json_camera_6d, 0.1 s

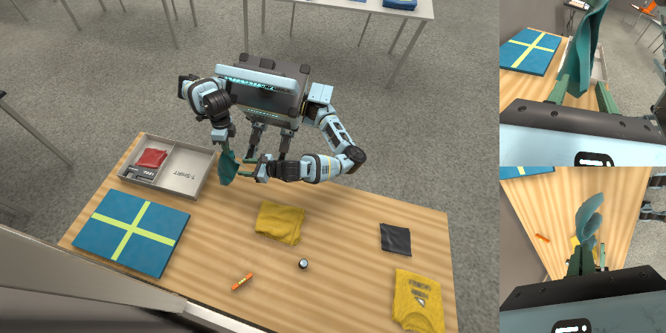R -89 -62 940, 8 69 71, 18 -71 68, 2. L -28 2 1019, -87 -5 50, 33 -80 50, 50. Base. Camera 1136, -2 -54 -84
{"right": {"position": [-0.089, -0.062, 0.940], "rotation": [-0.980, -0.078, 0.182, 0.182, -0.715, 0.675], "gripper": 0.002}, "left": {"position": [-0.028, 0.002, 1.019], "rotation": [-0.374, -0.593, -0.713, 0.331, -0.803, 0.495], "gripper": 0.050}, "base": [0.000, 0.000, 0.000]}

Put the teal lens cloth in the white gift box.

{"right": {"position": [-0.089, -0.062, 0.940], "rotation": [-0.980, -0.081, 0.181, 0.184, -0.715, 0.675], "gripper": 0.001}, "left": {"position": [-0.031, 0.002, 1.020], "rotation": [-0.373, -0.594, -0.713, 0.330, -0.803, 0.496], "gripper": 0.050}, "base": [0.000, 0.000, 0.000]}
